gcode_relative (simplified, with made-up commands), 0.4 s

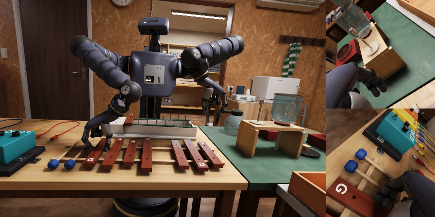R 576 -211 29, 0 0 -100, -4 -100 0, 29, tips 15 23 125, 24 67 125, 6 67 125, -10 40 66, -21 39 60. L 535 204 160, 0 0 -100, -3 -100 0, 36, tips 15 -21 125, 23 -73 126, 6 -73 125, -10 -40 66, -21 -39 60. Camera 1097 -71 287, -97 14 -21, 13 99 7

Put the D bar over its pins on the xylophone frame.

T1 G91 G1 X-2.1 Y1.8 Z58.8 A0.0 B0.0 C1.0 S11.2
T1 M100 (thumb) 0.8 14.3 -4.2
T1 M100 (index) -0.6 -7.8 -2.0
T1 M100 (middle) 0.1 -7.8 -2.8
T1 M100 (ring) 0.1 0.0 -4.7
T1 M100 (little) 0.5 0.8 -4.9
T2 G91 G1 X0.0 Y0.0 Z0.0 A0.0 B0.0 C0.0 S36.9
